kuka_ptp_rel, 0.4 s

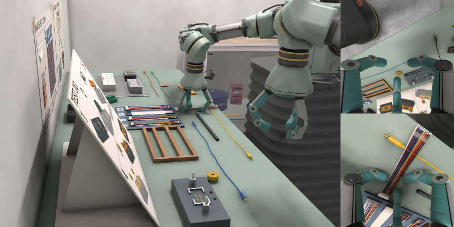R joints 73 32 -82 117 -146 122 131, 416 -127 -1, 0 -6 -100, 0 100 -6, 39, tips 0 -30 133, 22 13 131, -23 13 131. L joints 93 79 -80 120 -127 126 92, 367 408 140, 0 0 -100, -6 100 0, 49, tips 0 32 133, 28 -16 133, -28 -17 134. Torso joints 264. Base. Camera 767 1077 446, -21 -92 -35, -98 21 3

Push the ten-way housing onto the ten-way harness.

R: PTP_REL {A1 -0.89, A2 1.18, A3 1.55, A4 1.11, A5 0.55, A6 -1.04, A7 0.18}
R: GRIP(50.3)
R: SET_thumb({thumb_x 0.0, thumb_y 1.0, thumb_z 0.0})
R: SET_index({index_x 3.2, index_y 1.9, index_z 0.8})
R: SET_middle({middle_x -3.7, middle_y 2.3, middle_z 1.2})
L: GRIP(49.3)
